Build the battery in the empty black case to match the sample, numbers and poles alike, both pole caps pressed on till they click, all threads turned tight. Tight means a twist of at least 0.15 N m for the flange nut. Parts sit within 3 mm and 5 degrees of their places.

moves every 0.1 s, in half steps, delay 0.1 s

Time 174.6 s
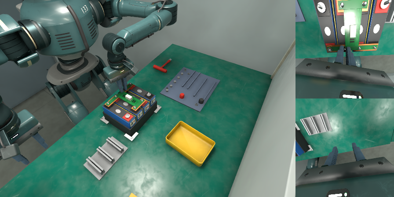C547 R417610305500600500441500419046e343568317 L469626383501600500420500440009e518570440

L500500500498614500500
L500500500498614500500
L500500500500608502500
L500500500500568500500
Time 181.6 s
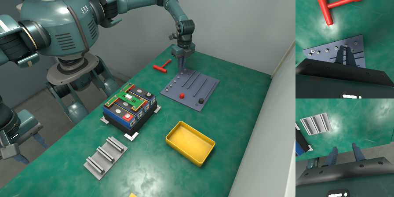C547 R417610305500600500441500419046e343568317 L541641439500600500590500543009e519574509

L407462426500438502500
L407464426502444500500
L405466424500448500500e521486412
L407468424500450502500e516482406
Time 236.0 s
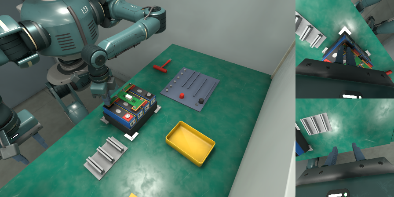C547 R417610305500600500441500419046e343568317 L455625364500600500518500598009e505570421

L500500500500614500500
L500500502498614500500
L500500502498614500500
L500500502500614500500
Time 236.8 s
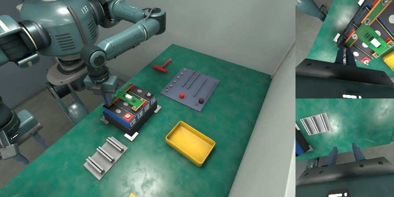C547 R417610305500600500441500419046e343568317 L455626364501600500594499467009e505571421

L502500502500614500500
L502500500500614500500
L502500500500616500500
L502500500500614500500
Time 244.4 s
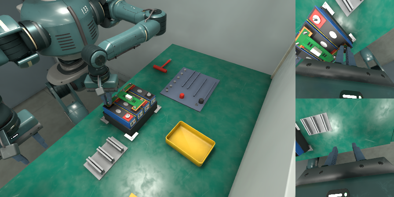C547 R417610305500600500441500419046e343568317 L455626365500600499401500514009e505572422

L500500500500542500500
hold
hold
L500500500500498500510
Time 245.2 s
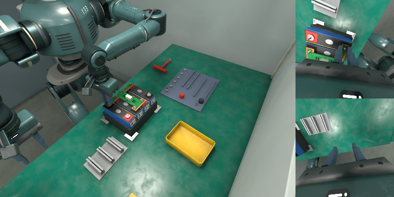C547 R417610305500600500441500419046e343568317 L455626365500600500415500552016e505572421

L500500500500450500500
L500500500500408500500
L500500500500390500500
L500500500500386500500
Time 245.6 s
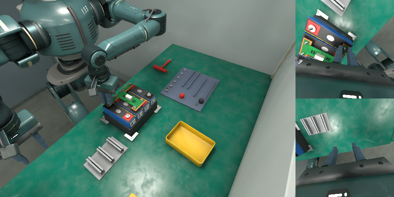C547 R417610305500600500441500419046e343568317 L455626365500600499402500519016e505572421

L500500500500386500500
L500500500502386500500
L500500500502386500500
L500500500500386500500
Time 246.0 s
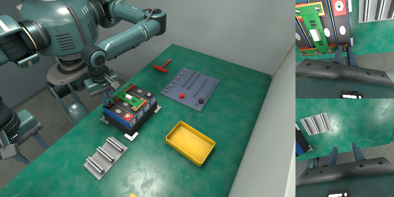C547 R417610305500600500441500419046e343568317 L455626365500600499416500446016e505572421

L500500500500386500500
L502500500500386500500
L500500500502386500500
L500500500502388500500
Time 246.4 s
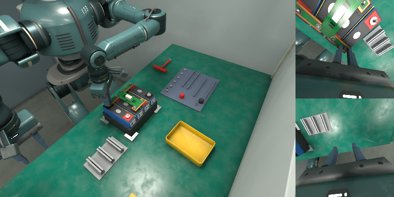C547 R417610305500600500441500419046e343568317 L455626365501600499499499400016e505572421

L500500500500386500500
L500500500500386500500
L500500500500388500500
L500500500502386500500
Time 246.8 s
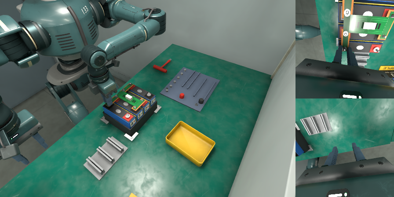C547 R417610305500600500441500419046e343568317 L455626365500600500568500427016e505571421

L500500500502386500500
L500500500500388500500
L500500500500386500500
L500500500502386500500
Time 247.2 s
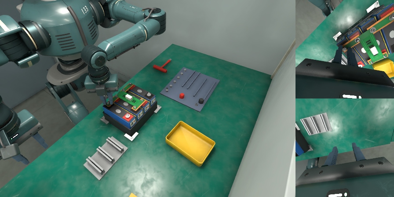C547 R417610305500600500441500419046e343568317 L455626365500600500599500516016e505571421

L500500500502386500500
L498500500502386500500
L500500500502386500500
L500500500500394498500
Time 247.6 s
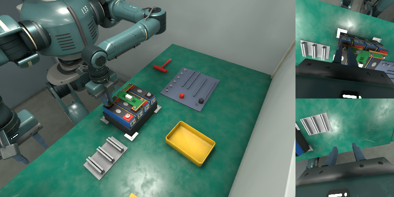C547 R417610305500600500441500419046e343568317 L455626365499600500551500586016e505571421

L500500500500434498500
L500500500500478500484
hold
hold
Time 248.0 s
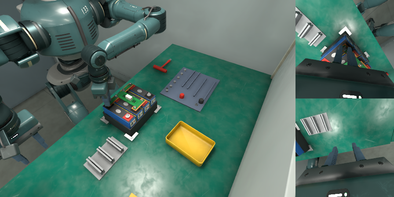C547 R417610305500600500441500419046e343568317 L455626365500600500502500600011e505570421

hold
L500500500500508500500
L500500500500548500500
L500500500500590500500
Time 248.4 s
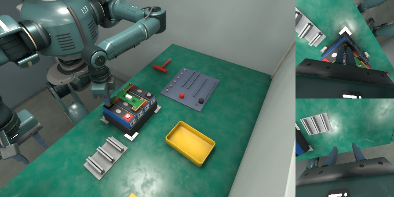C547 R417610305500600500441500419046e343568317 L455626364500600500505500600009e505570421

L500500500500610500500
L500500500500614500500
L500500500498614500500
L500500500498612500500
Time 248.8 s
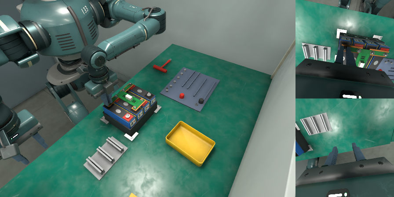C547 R417610305500600500441500419046e343568317 L455626364500600500565500576009e505571421

L500500500500612500500
L500500500500614500500
L500500500500614502500
L500500500498614502500
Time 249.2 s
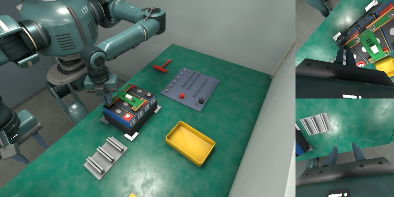C547 R417610305500600500441500419046e343568317 L455626364501600501599499489009e505571421

L500500500498614500500
L500500500500612500500
L500500500500612500500
L502500500498612502500
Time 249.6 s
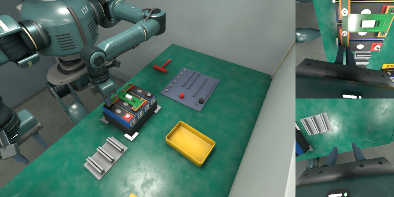C547 R417610305500600500441500419046e343568317 L455626364501600500555500417009e505571421

L502500500498614502500
L500500500500614500500
L500500500500614498500
L500500500498612500500
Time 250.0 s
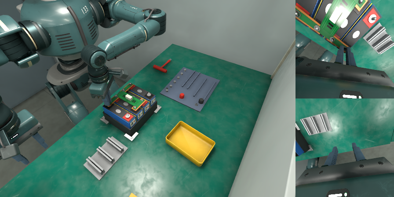C547 R417610305500600500441500419046e343568317 L455626364500600500472500404009e505572421

L500500500498612500500
L500500500500614500500
L500502500500614500500
L500502500500614500500
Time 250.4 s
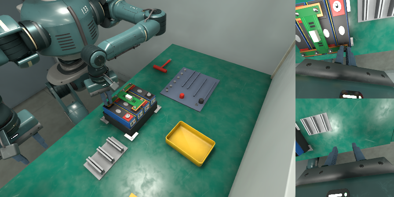C547 R417610305500600500441500419046e343568317 L455626364500600499409500459009e505572421

L500502500498616500500
L500502500500608500500
L500502500500568500500
hold
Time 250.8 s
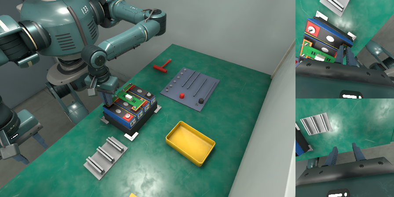C547 R417610305500600500441500419046e343568317 L455626364500600499405500532010e505572421

hold
hold
L500500500500500502510
hold
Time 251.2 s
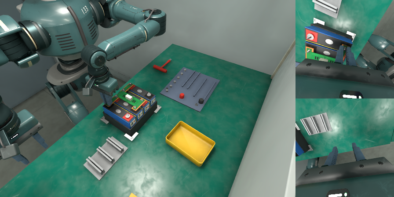C547 R417610305500600500441500419046e343568317 L455626364500600499413500550010e505572421

L500500500500500500500
L500500500
L504486500
L510462501
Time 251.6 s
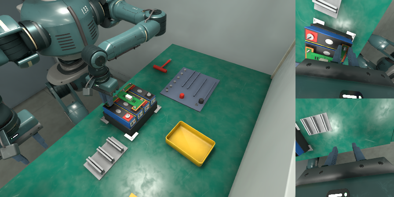C547 R417610305500600500441500419046e343568317 L455626364500600499413500550020e505573421

L533452505500498500500
L569462510500496500503
L585478513500478500500
L571494512500450500500
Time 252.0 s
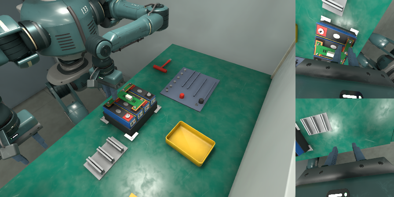C547 R417610305500600500441500419046e343568317 L463618366500600499413500549022e509568426

L559502509502432500500
L563506509502426500500
L569508510502426500500
L573512512500428500500
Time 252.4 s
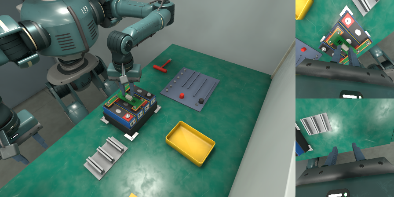C547 R417610305500600500441500419046e343568317 L478617368500600499400500504023e515568434

L577514512500428498500
L583516513502428498500
L590518515502426500500
L592520514500428500500
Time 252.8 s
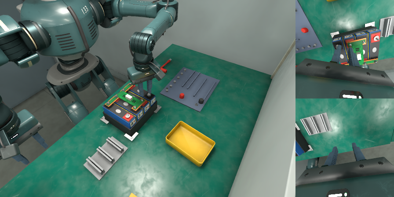C547 R417610305500600500441500419046e343568317 L495620371500600500413500450023e520570443

L592522514500428500500
L588522515500428500500
L583522513500426498500
L579522511500426498500
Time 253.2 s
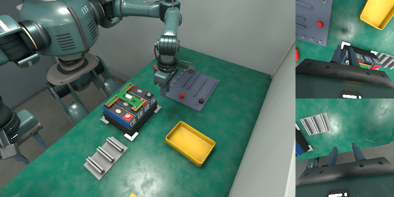C547 R417610305500600500441500419046e343568317 L516625374500600500454500411023e522572450

L573522512500428500500
L567524510502428500500
L563524511502430500500
L561526509500432498500
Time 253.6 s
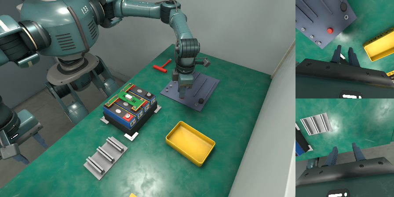C547 R417610305500600500441500419046e343568317 L532630377500600500509500400023e523575452

L563534511500452498500
L571546512500478498500
L565552509
L539548505
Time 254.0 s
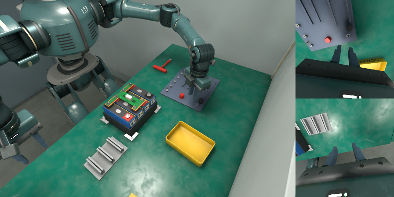C547 R417610305500600500441500419046e343568317 L545636379500600501543501410023e523578451

L516532503
L504514502
L500502500
hold
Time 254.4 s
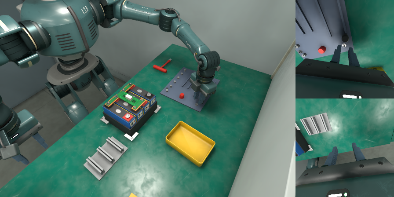C547 R417610305500600500441500419046e343568317 L552645381500600500544500410023e522582449

hold
hold
L498512500500498500500
L496526500500496500500
L498530500
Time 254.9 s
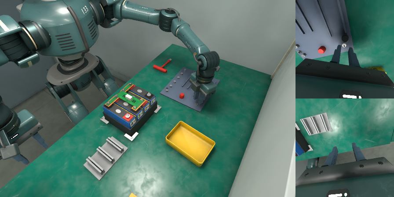C547 R417610305500600500441500419046e343568317 L552645380500600500544500410023e522582449

L500526500
L498518500
hold
hold
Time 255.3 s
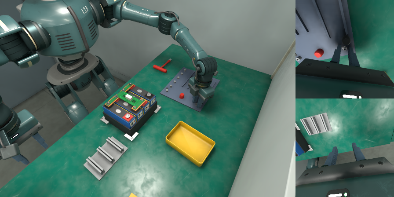C547 R417610305500600500441500419046e343568317 L551652381500600500545500411023e521585449

L500500500500500500477
hold
hold
hold
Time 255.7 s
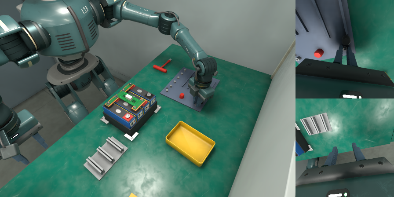C547 R417610305500600500441500419046e343568317 L551652381500600500545500411010e521585449

hold
hold
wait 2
L488478497
L473456494500496500500
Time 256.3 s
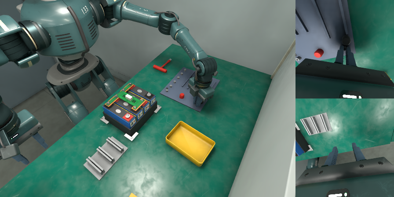C547 R417610305500600500441500419046e343568317 L551651381500600500545500411009e521585449

L459450491500482500500e507472513
L451460490500464502500e505476510
L457472492500444502500e504480502
L467480493500432502500e502492500
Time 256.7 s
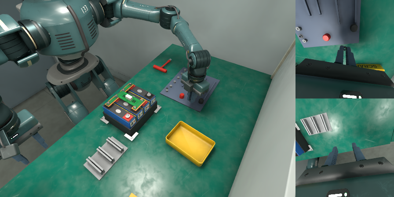C547 R417609305500600500441500419046e343568317 L543642379500600500558500418009e523580451

L467480493500426500500e500496504
L465482493500424500500e500492502
L465482493500424500500e502490496
L463480491500426502500
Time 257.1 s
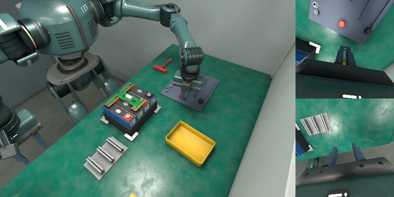C547 R417610305500600500441500419046e343567317 L535637377500600500595500467009e523578452

L459476491500424502500
L457474490500424500500
L455478490502424500500
L453476490502424502500
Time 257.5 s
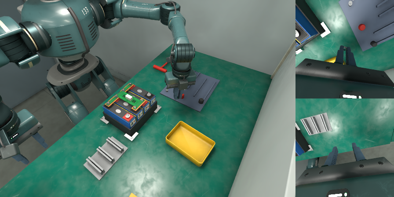C547 R417609305500600500441500419046e344569317 L526632375500600500597500524009e523576451

L453476492500424502500
L453476490500424500500
L453476490502424500500
L455478490502424500500
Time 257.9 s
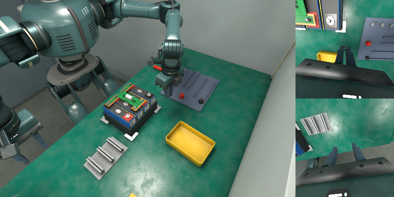C547 R417610305500600500441500419046e344569317 L515627373500600500568500574009e522573449

L459480491500424500500
L461482491500424500500
L463482493502424502500
L465484493502424502500
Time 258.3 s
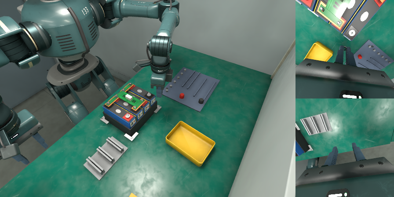C547 R417610305500600500441500419046e344569317 L506623371500600500516500599009e521571445

L467486493500426500500
L469486493500426500500
L465486493502432500500
L459486491502444500500
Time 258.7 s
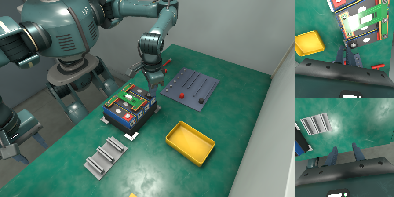C547 R417610305500600500441500419046e344569317 L499619369500600500461500592009e519569442

L455492490500468500500
L459498491
L474500496
L492500499
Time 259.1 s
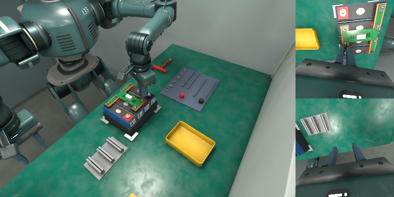C547 R417610305500600500441500419046e344569317 L491618367500600500443500582009e517568438

hold
hold
L500510500
L500520500
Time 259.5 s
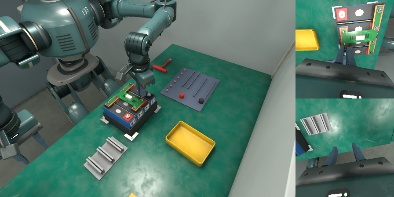C547 R417610305500600500441500419046e344569317 L489618367500600500443500582009e517568438

L500524500500500498500
L500522500
L500518498
L500514498
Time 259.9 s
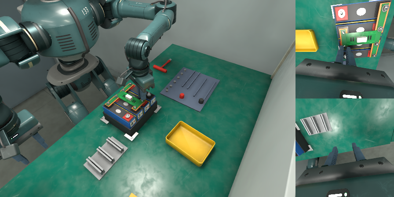C547 R417610305500600500441500419046e344569317 L489623367501600500443500582009e517570437

L500512500
L500512500
L500508500
hold
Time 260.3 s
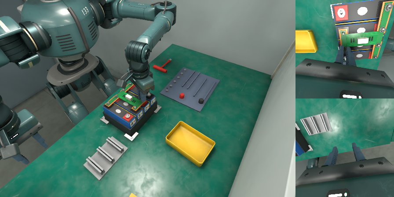C547 R417609305500600500441500419046e344569317 L489625367501600500443501582009e517571437

hold
L500506500500546500500
L500506498498594500500
L500506498500612500500
L500504498500610500500
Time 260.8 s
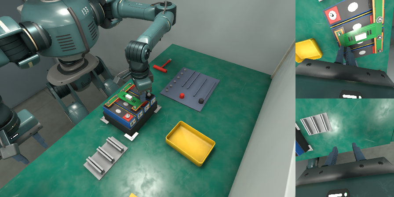C547 R417610305500600500441500419046e344569317 L489625367501600499475501597009e517571438

L500504500500612500500
L500504500498612500500
L500504500500614500500
L500504500500612500500
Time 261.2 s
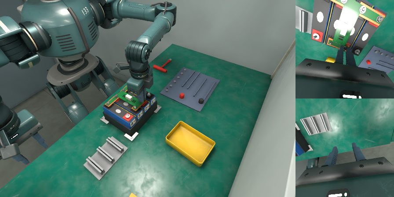C547 R417610305500600500441500419046e344569317 L489625367501600499556500583009e517572438

L500504500500612500500
L500504500500612500500
L500504500500612500500
L500504500500612502500
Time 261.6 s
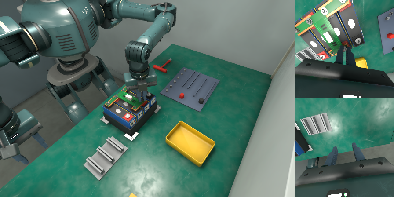C547 R417610305500600500441500419046e344569317 L489625367501600500599499513009e517572437

L500504500500614502500
L502504500500610500500
L502504500500612500500
L502502500500614500500
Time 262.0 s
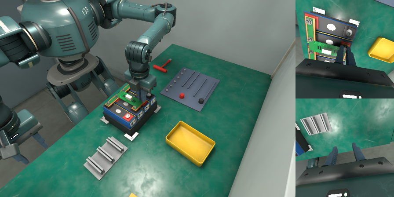C547 R417610305500600500441500419046e344569317 L489625367500600500576500435009e517573437

L502502500500612500500
L502502500500612500500
L502502500500612500500
L502502500500612500500
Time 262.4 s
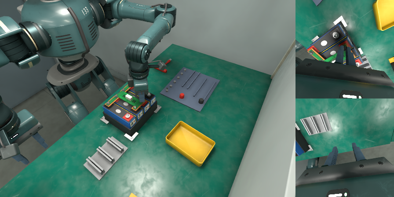C547 R417610305500600500441500419046e344569317 L489625367500600500500500400009e517573437

L502502500500614500500
L502502500500612500500
L502502500500612500500
L502502500500612500500
